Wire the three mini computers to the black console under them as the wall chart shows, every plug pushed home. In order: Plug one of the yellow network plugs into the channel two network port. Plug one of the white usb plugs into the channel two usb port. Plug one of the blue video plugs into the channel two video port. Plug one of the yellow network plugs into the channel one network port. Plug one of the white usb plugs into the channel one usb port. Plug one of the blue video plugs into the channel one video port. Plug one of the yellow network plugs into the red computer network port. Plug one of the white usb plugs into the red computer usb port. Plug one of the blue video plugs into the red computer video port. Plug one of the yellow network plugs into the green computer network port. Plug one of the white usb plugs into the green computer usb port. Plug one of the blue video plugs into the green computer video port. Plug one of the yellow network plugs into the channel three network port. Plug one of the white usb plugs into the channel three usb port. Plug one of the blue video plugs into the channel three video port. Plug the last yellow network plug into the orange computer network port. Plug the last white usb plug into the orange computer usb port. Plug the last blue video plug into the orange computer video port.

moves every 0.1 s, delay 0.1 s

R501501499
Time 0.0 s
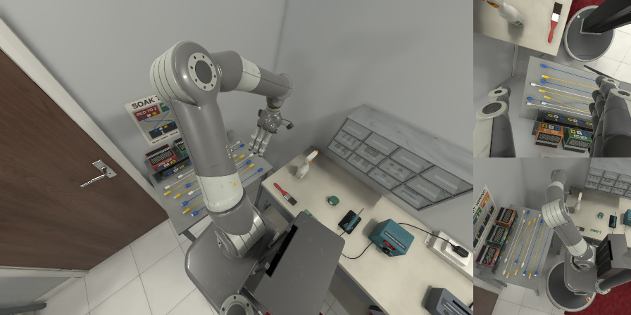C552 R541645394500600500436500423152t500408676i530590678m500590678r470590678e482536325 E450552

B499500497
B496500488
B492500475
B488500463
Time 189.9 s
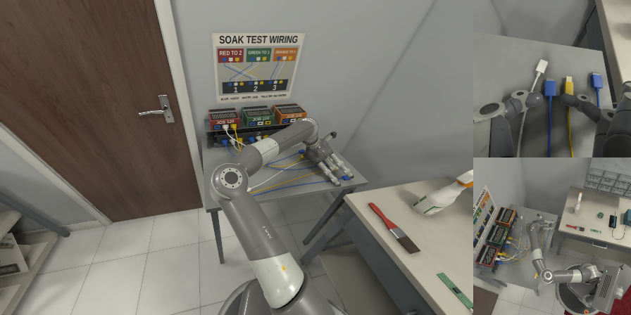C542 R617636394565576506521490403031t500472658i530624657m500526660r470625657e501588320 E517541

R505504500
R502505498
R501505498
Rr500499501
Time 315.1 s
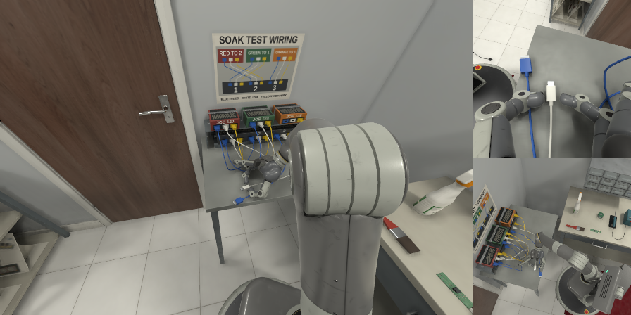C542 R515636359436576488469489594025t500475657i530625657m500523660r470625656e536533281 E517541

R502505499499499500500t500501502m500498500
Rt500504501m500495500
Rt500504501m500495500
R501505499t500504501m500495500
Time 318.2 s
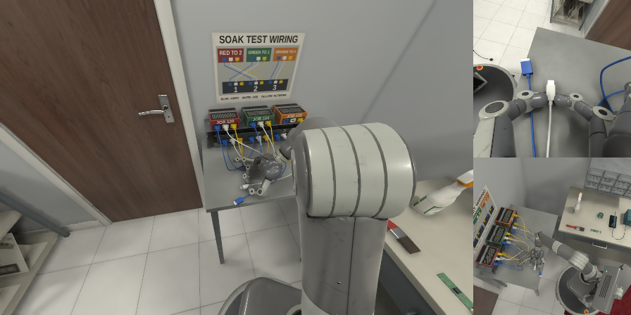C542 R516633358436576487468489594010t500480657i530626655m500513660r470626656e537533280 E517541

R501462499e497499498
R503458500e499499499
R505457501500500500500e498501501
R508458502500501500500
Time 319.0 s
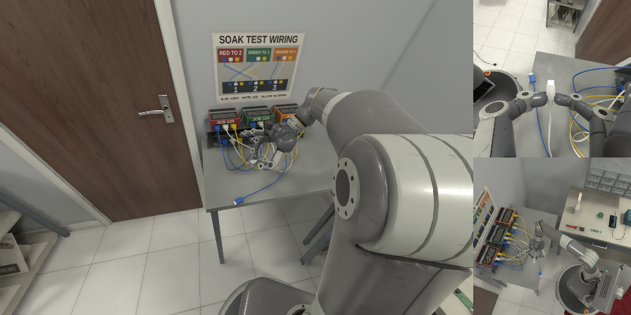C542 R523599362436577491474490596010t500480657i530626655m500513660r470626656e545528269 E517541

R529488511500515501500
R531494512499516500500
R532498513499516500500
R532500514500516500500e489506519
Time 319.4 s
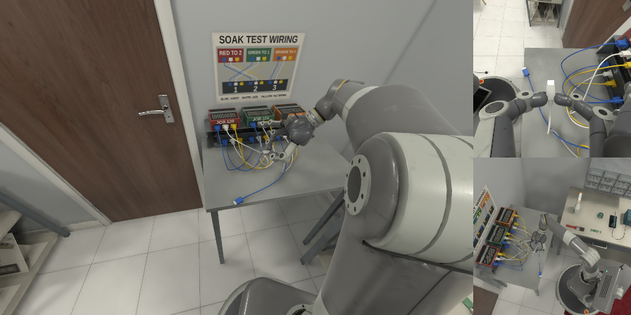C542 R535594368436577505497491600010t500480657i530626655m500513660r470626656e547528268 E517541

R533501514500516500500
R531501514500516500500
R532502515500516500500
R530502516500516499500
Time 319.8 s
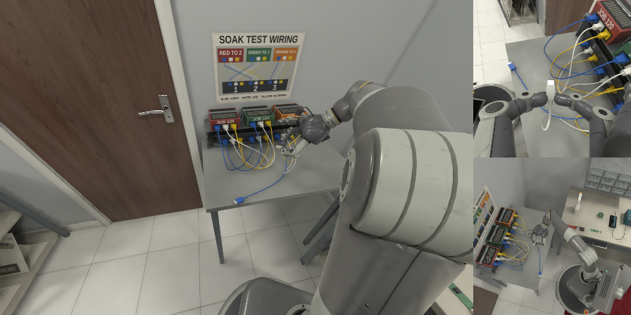C542 R549594375439576520521492597010t500480657i530626655m500513660r470626656e547528271 E517541

R530502517500517499500
R529502518500517500500
R528501519500516500500
R527502521500516500500e484512528
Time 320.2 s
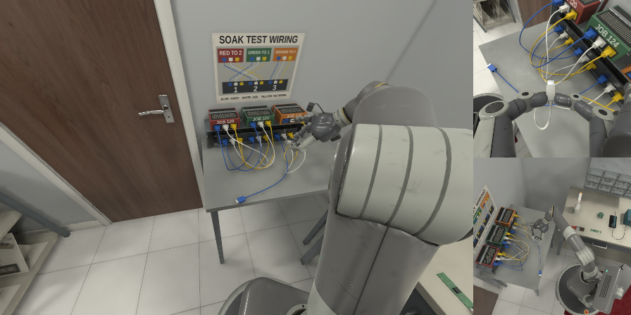C542 R562595384446577534545493589010t500480657i530626655m500513660r470626656e547530275 E517541

R525502522500516500500
R523502524500516500500
R522502525501517500500
R520503526501517500500
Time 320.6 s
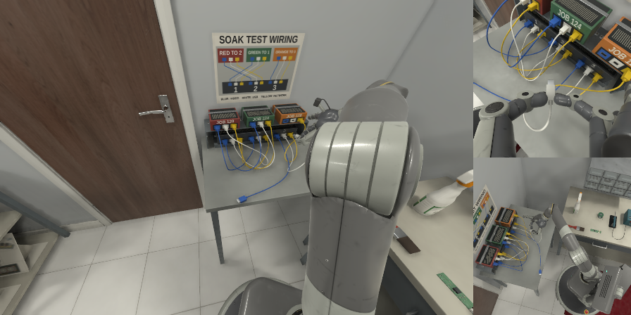C542 R574595395455577545566494575010t500480657i530626655m500513660r470626656e544533284 E517541

R517504528500516500500
R515505530500516500500e479522533
R512506531501517500500e477524532
R508507530501517500500e477524530
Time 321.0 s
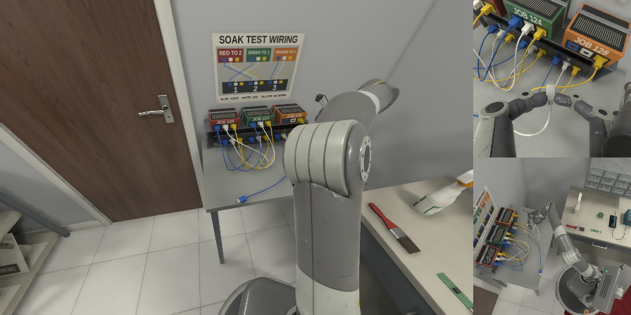C542 R581597408467577554582495557010t500480657i530626655m500513660r470626656e540539293 E517541

R507507530501517500500e477526530
R504508531501516500500
R501509530500515500500
R499508527501514500500
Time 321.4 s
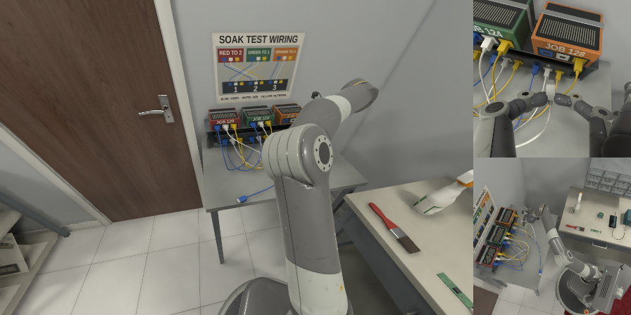C542 R585600422481578560594496535010t500480657i530626655m500513660r470626656e534547303 E517541

R498508523501512500500
R497506517501510500500
R498506513501507500500
R499503508501505499500
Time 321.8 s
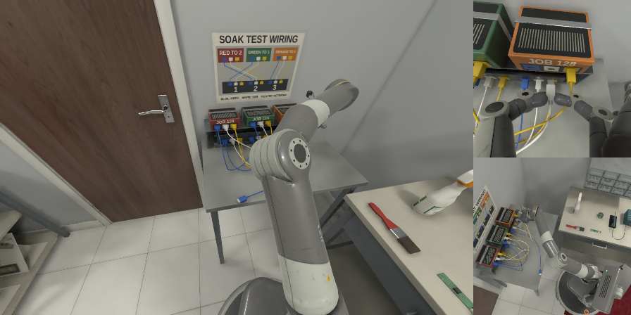C542 R584603432491578562598497518010t500480657i530626655m500513660r470626656e529554310 E517541

R501502503
R500501500501501500500
hold
hold
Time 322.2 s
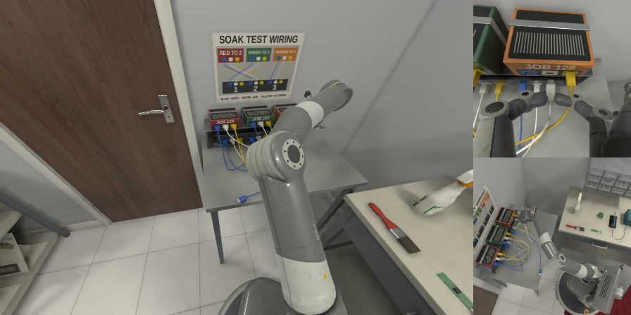C542 R584604435494577563599496514010t500480657i530626655m500513660r470626656e528556311 E517541

hold
R500499500
R499499502
R499500505
R499500507
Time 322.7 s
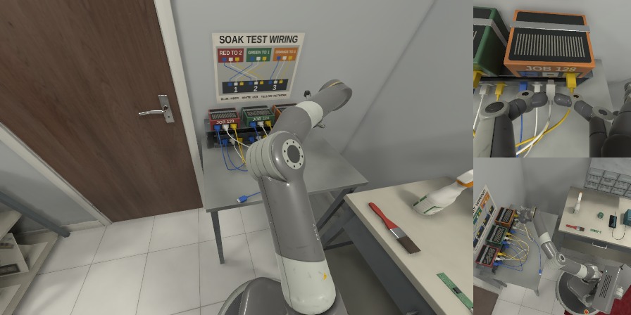C542 R583604435494577563599496514010t500480657i530626655m500513660r470626656e528557312 E517541

R499500506
R500500504
R500500503
hold
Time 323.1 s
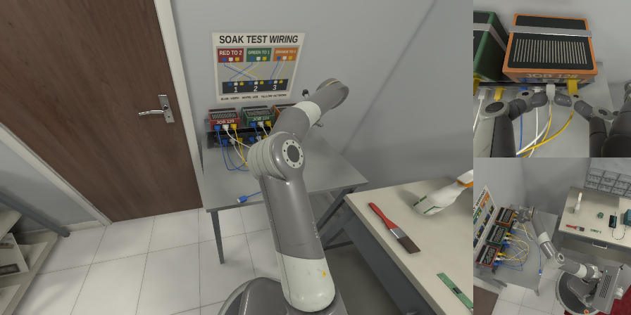C542 R583604439494577563599496514010t500480657i530626655m500513660r470626656e529559314 E517541

R500500500
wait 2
R500500501
R500500503
R500501504
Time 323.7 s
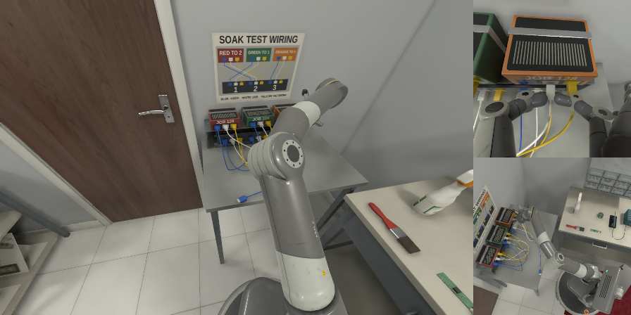C542 R583604440494577563599496514010t500480657i530626655m500513660r470626656e529559315 E517541

R499502506
R499502507
R499503507
hold
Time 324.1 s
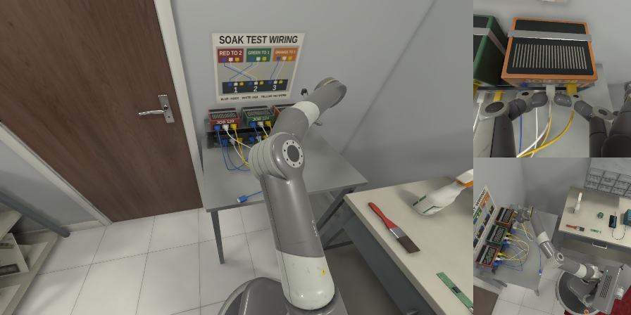C542 R582603441495577563599495514010t500480657i530626655m500513660r470626656e529560316 E517541

hold
Rt500518490m500472481
Rt500509495m500485492
R500502502t500499500m500499500r500501500
R500501501t500498500m500501500
R501501499t500497500m500503500e497514511
R501500498t500496500m500504500r500500501
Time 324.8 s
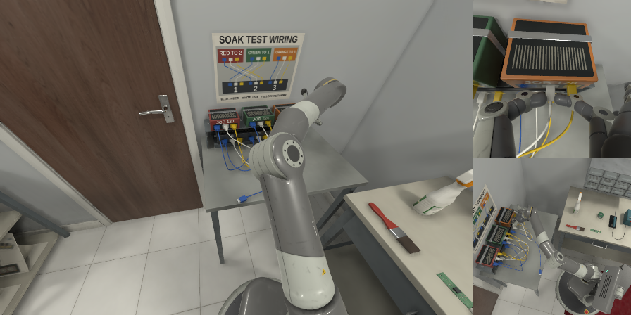C542 R582603441494577563599495514012t500479657i530626655m500514660r470625656e530560316 E517541

R501500497t500496500i500500501m500507500
Rt500498501i500499501m500507501
Rt500501501m500507501
Ri500498501
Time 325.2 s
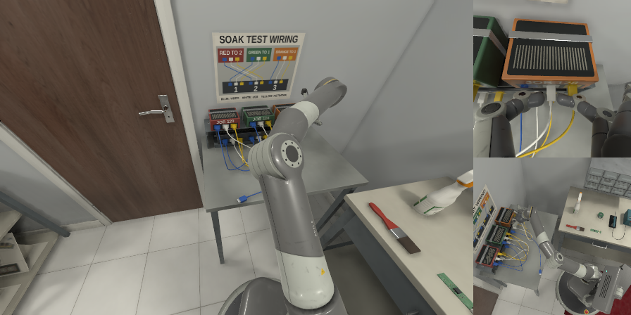C542 R582603441494577563599496514021t500475657i530626655m500519659r470624657e529560316 E517541

Rm500504501
hold
R502499498i500500501
R502496497i500499501m500503502
R502490493500499501500i500500501
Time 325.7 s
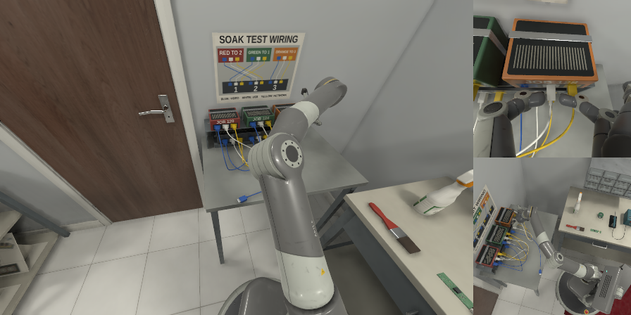C542 R582603441494577563599496514023t500477658i530625656m500522660r470624658e529560315 E517541

R501485488500497500500m500499500
R499480480500493500500m500497499
R495478473500490500500
R491478466500487500500
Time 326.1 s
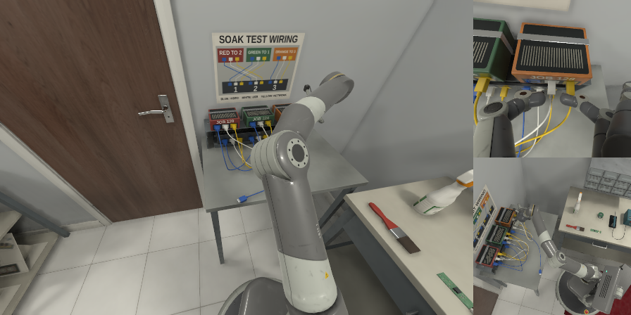C542 R582597436491577563598496520023t500477658i530625657m500523661r470624658e531555311 E517541

R485480461500484500500e498484482
R481482459500483500500e497485480
R478485459500483500500e498485478
R475486460499482500500e499486478
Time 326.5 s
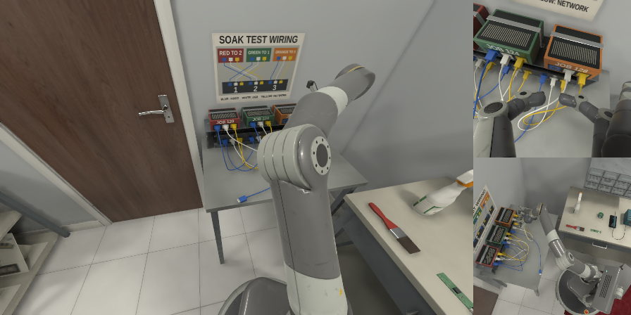C542 R575588420478577560591495541022t500477658i530625657m500522660r470624658e532544298 E517541

R474487460499482499500e500487479
R472489461499482499500e501489478
R470490461499482500500e502490479
R470490461500482500500e502492480
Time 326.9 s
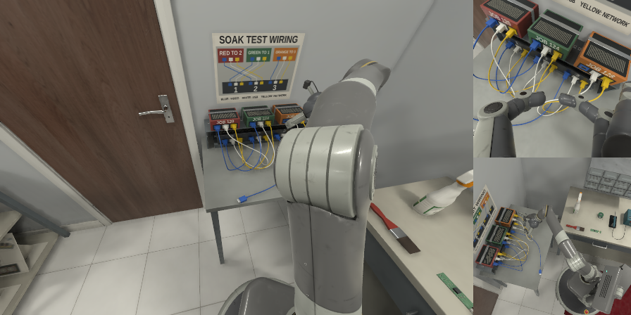C542 R563583403464577553577493563022t500477658i530625657m500521660r470624658e535534282 E517541

R470491461500482500500
R469491460499482500500
R468491459499482500500
R466492457500482500500
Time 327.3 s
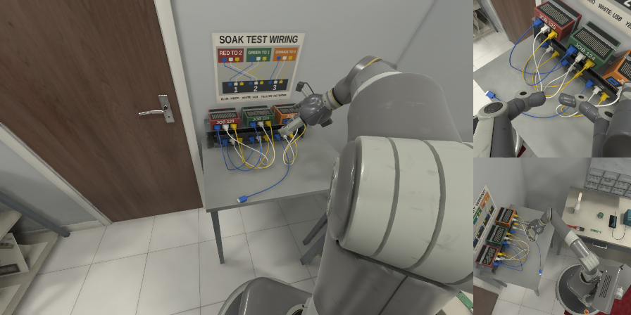C542 R550580387451577541558493581022t500477658i530625657m500521660r470624658e543527265 E517541

R466494456500482500500
R467497457500482500500
R467502458500483500500
R468509459499483500500
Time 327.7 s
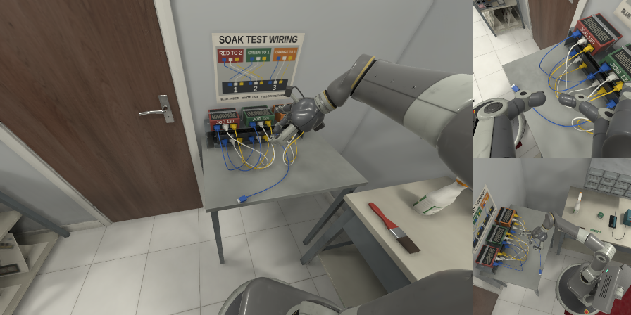C542 R534579370442576527534492594022t500477658i530625657m500521660r470624658e566526248 E517541

R469515461499482500500
R472523467499482500500e471495516
R476531471499483501500
R481538476499483501500
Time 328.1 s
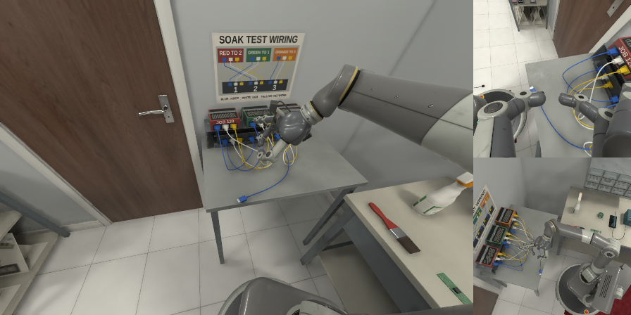C542 R521584355437577513508491599022t500477658i530625657m500521660r470624658e574527243 E517541

R487541481499483500500
R492539488500484500500
R495536492500486500500e410500545
R497536494500488500500e412507548
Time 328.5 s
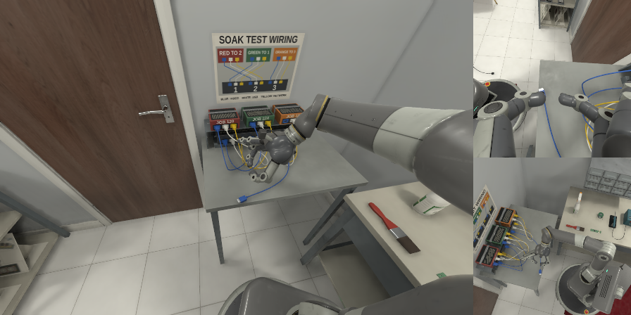C542 R515604348436577494480490597022t500477658i530625657m500521660r470624658e555525253 E517541

R499540496500487500500e422514552
R500537498500487500500e439518550
R501531498500489500500e456518544
R501524498501492500500e467517536
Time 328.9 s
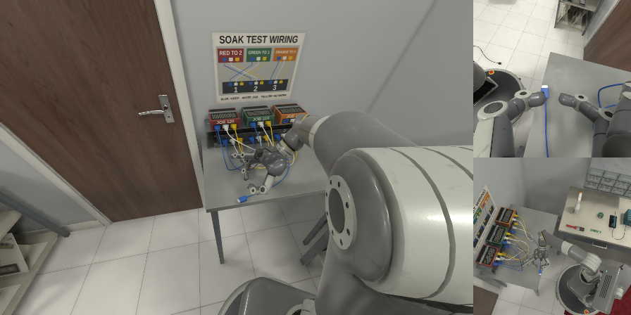C542 R514618347438576483464491593022t500477658i530625657m500521660r470624658e539528265 E517541

R501518498501494500500
R500512498500496500500
R501507498500497500500
R501503498
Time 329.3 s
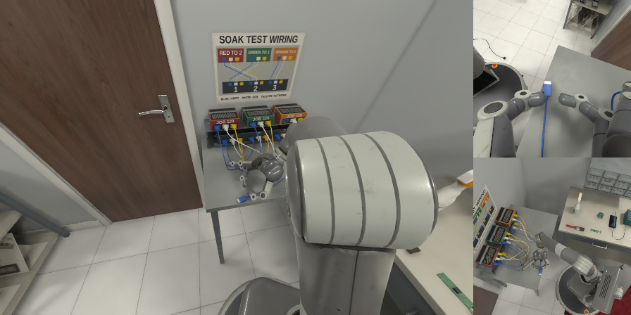C542 R514627347439576477454490588022t500477658i530625657m500521660r470624658e532531273 E517541

hold
hold
hold
R497504496501502499500t500495500m500504500
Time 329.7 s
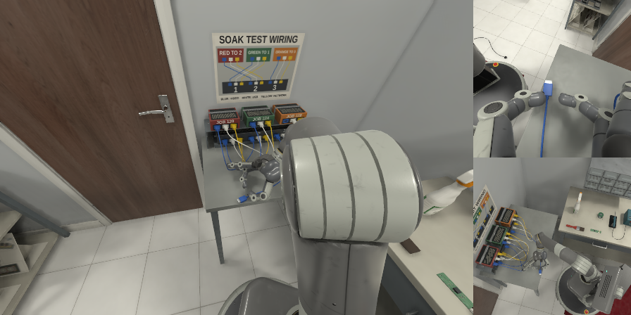C542 R514628347439576476453490588022t500477658i530625657m500521660r470624658e532532274 E517541

R494509492501504499500
R493513490500505500500
R494516492501505500500
R496513495501503500500
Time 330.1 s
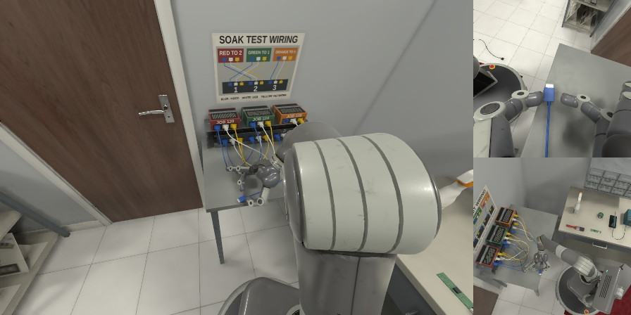C542 R511633344438576480458490590030t500472658i530625657m500525660r470624658e532531272 E517541

R499507497
R500503501
R498501504
R497500507
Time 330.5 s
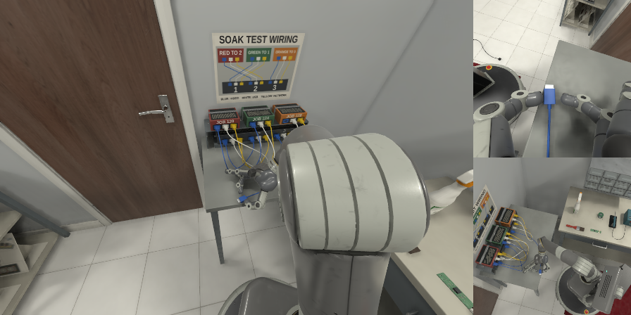C542 R510636345438576481460490591030t500472658i530625657m500525660r470624658e531531272 E517541

R496500509e476514520
R496500508
R497500505
R502499501
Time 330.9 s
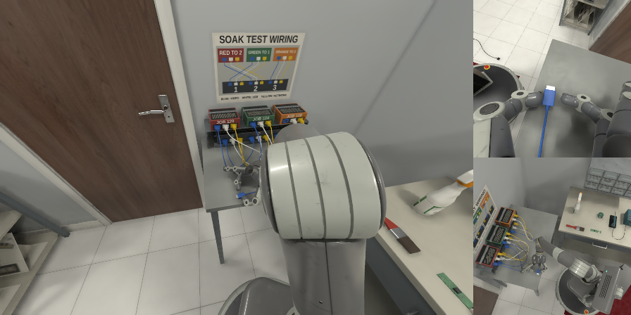C542 R508636348438576481460490591030t500472658i530625657m500525660r470624658e527533275 E517541

R504499499
R505501498
R505503498
R504504498
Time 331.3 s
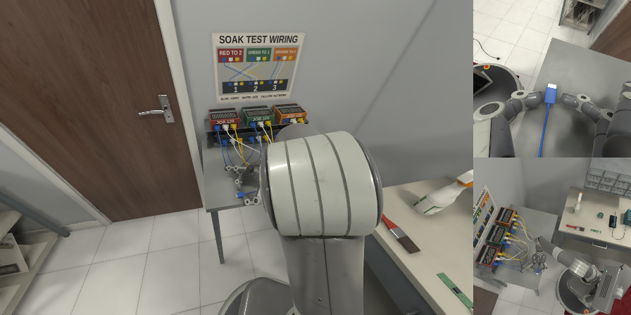C542 R509636349438576481460490591030t500472658i530625657m500525660r470624658e527533276 E517541

R503505499r500502498
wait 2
R502504499
Rt500499502r500504496
Rr500502498
R502504499500502500500
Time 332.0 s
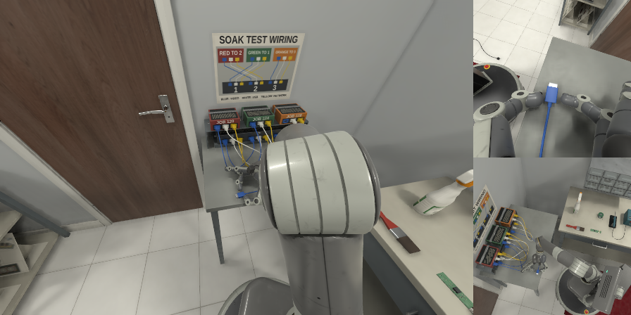C542 R509636349438576481460490591029t500473657i530625657m500525660r470624657e527534277 E517541

R503503499500505500500t500498503
R504502499501509500500
R504501499501512500500
R503500499500510500500r500501498
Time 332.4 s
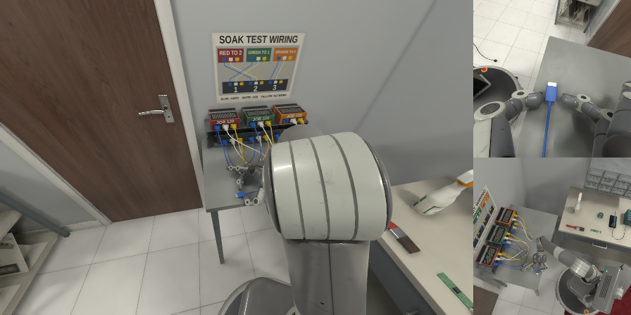C542 R510636349437576486467490594029t500473657i530625657m500525660r470624657e528532274 E517541

R502500499500506500500t500497502
R501502498501503500500r500504495
R501503498r500504495e481508512
R501505498
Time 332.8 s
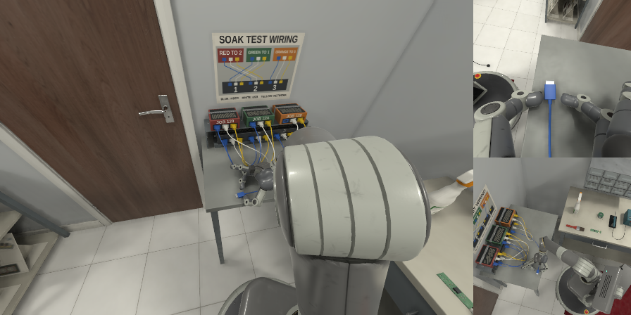C542 R510636349436576493477489597030t500472658i530625657m500525660r470622659e530531271 E517541

R501506498r500505494
Rr500506493
Rr500507492
Rr500508491
Rr500508490
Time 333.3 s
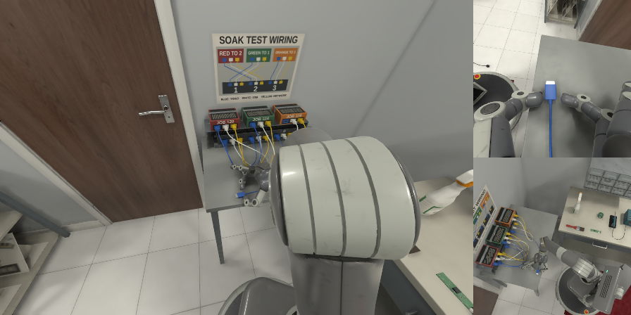C542 R510636349436576493478490597029t500473657i530625657m500525660r470624658e529531271 E517541

Rr500509490
Rt500503502m500495500r500502497
Rt500504501r500499501
Rm500495500r500498502
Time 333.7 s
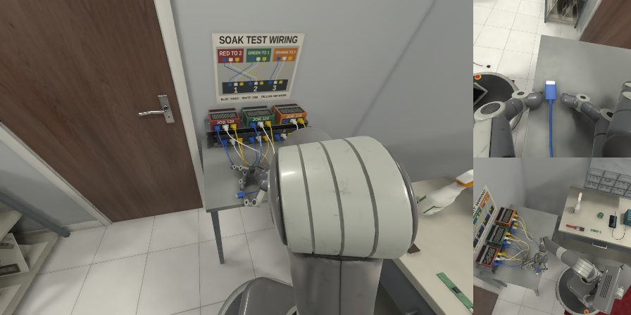C542 R510636349436576493478490597025t500474657i530625657m500522660r470625656e528532272 E517541

Rt500503501m500495500
Rt500502501m500495500
Rt500502501m500495500
Rt500499500m500498499
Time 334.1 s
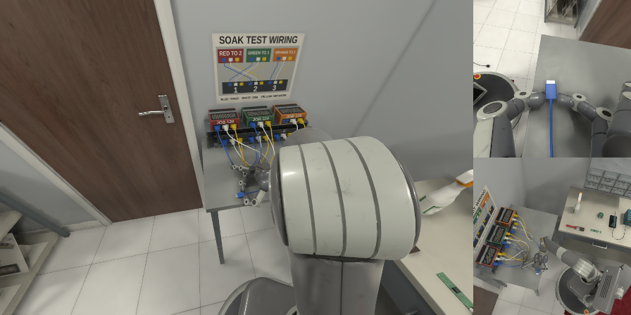C542 R511636349436576493478490597018t500477657i530625657m500518661r470624657e529531271 E517541

Rt500507497i500497502m500486493r500498502
Rt500514493i500494505m500476485r500494505
Rt500518491i500493506m500471481r500491508
Rt500519491i500492506
Ri500492506
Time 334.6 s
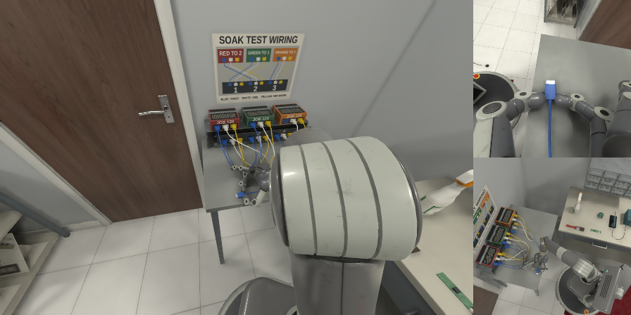C542 R511636350436576494478489597014t500477656i530620661m500515659r470623659e529531271 E517541

Ri500492506m500472482r500492507
Rt500519490i500492505r500491507
Ri500492505r500490508
Rt500520490i500492505m500471481r500488509
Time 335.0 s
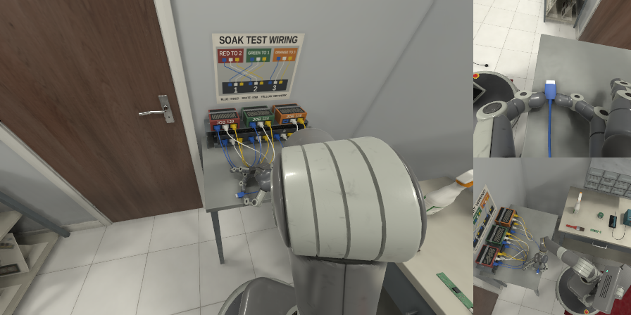C542 R511636350436576494478488597014t500477657i530608669m500515659r470620661e529531271 E517541

Ri500515489r500505496
Rr500508493
Ri500516488r500511490
Ri500510492r500510491
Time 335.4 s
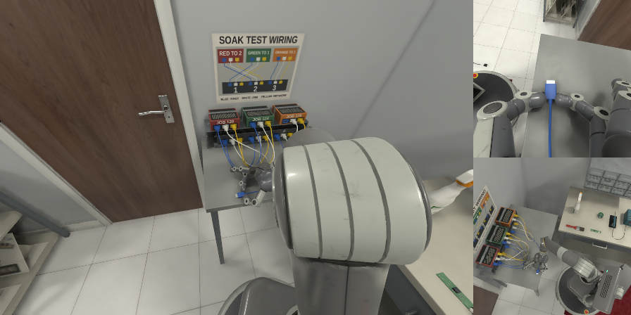C542 R511636350436576495478488597014t500478657i530616664m500515660r470622660e529531271 E517541

Rr500501499
Rr500496503
Rr500494506
hold
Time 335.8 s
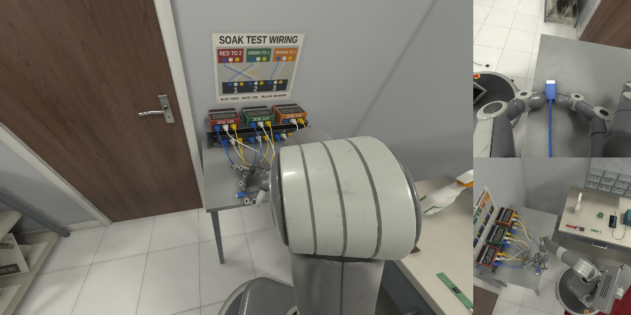C542 R511636350436576493478489597014t500478657i530626656m500515660r470626656e529531271 E517541

hold
hold
R500503498
R500499498
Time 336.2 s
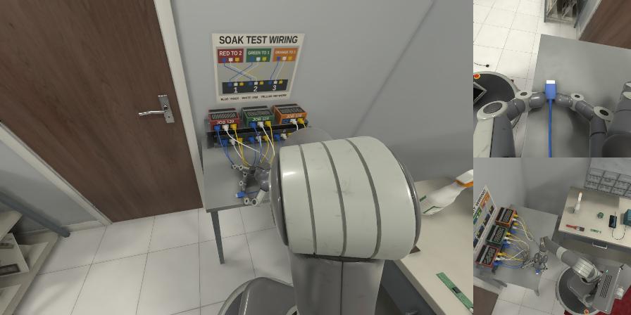C542 R511636350436576493478489597014t500478657i530626656m500515660r470624658e529531271 E517541

R500490497500500500500
R500479498
R501468498500501500500
R501461498500502500500e503497490
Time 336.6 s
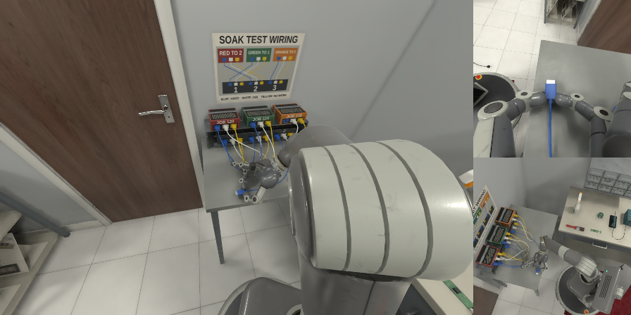C542 R511630349436576493478490597014t500478658i530626656m500515660r470623659e532530268 E517541

R502456497500504500500
R503455496500506500500
R504463495500507500500
R505474494499507500500
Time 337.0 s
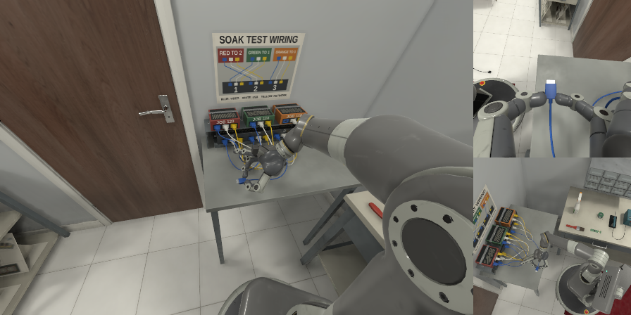C542 R512612350436576498485491598014t500478658i530626656m500515660r470623659e549525256 E517541

R505479494499508500500e508500496
R507479495500509500500e502500496
R514477500500512500500e498500497
R519476506499515500500
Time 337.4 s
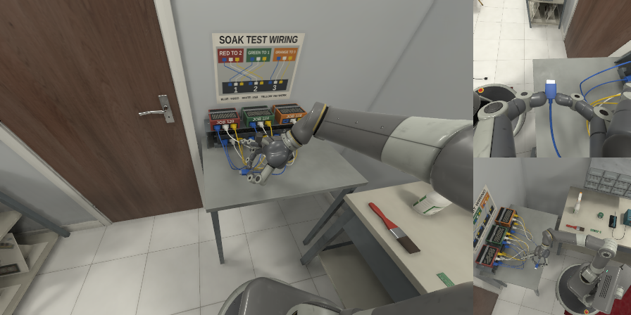C542 R514602352436577507499490600014t500478658i530626656m500515660r470623659e572527248 E517541

R525481509499517500500e478495503
R530487513499517500500e467493507
R532493515499516501500e465493513
R533498516499516501500
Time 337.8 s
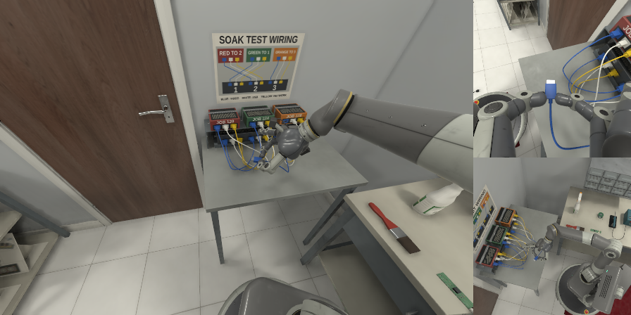C542 R528594359440577523527492596014t500478658i530626656m500515660r470623659e574527240 E517541

R534500517500516500500
R534501518500516500500
R532501520500517500500
R532502521500517500500
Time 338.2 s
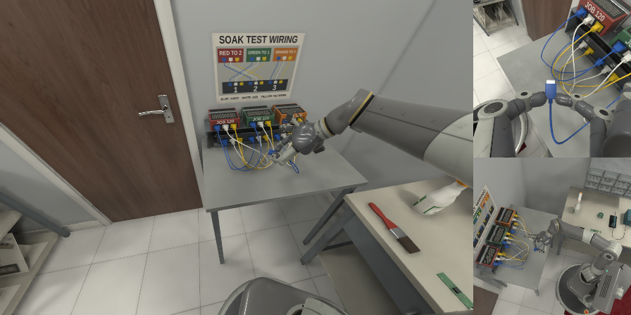C542 R542594367447577535548493588014t500478658i530626656m500515660r470623659e571526241 E517541

R531501521500516500500
R530501523500517500500
R528501525500517500500
R526501527500517500500
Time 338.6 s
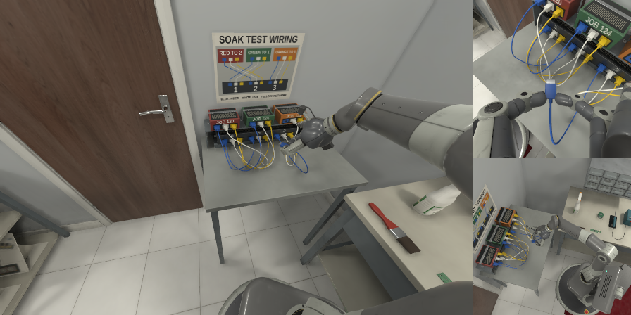C542 R555595379457577547568494573014t500478658i530626656m500515660r470623659e563525247 E517541

R524501529500517500500
R523502530500517500500e454507547
R520503531501517500500e454511549
R517504533501517500500e458514548
